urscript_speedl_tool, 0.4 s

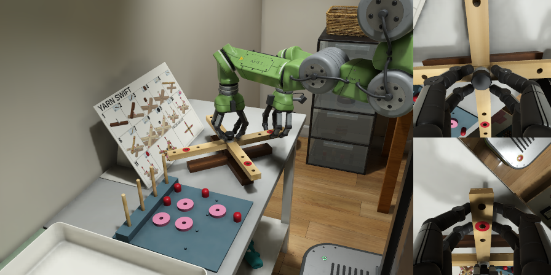R 200 628 1121, -19 98 -6, 31 0 -95, 27, tips 19 -21 146, 18 21 146, -18 21 146, -18 -21 146. L 46 599 1069, 0 100 0, 97 0 23, 26, tips 19 21 147, 18 -21 146, -18 -21 146, -18 21 146. Base. Camera 703, -3 49 87, 100 5 0

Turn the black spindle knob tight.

speedl(in_tool([0.000, 0.000, 0.000, 0.00, 0.00, 0.00]), a=5) # right
rq_move(232) # right
set_thumb([0.000, 0.000, 0.000]) # right
set_index([0.000, 0.000, 0.000]) # right
set_middle([0.000, 0.000, 0.000]) # right
set_ring([0.000, 0.000, 0.000]) # right
speedl(in_tool([0.000, 0.000, -0.001, 0.00, 0.00, -2.06]), a=5) # left
rq_move(202) # left
set_thumb([0.000, 0.000, 0.000]) # left
set_index([0.000, 0.000, 0.000]) # left
set_middle([0.000, 0.000, 0.000]) # left
set_ring([0.000, 0.000, 0.000]) # left
set_base([0.000, 0.000, 0.000])
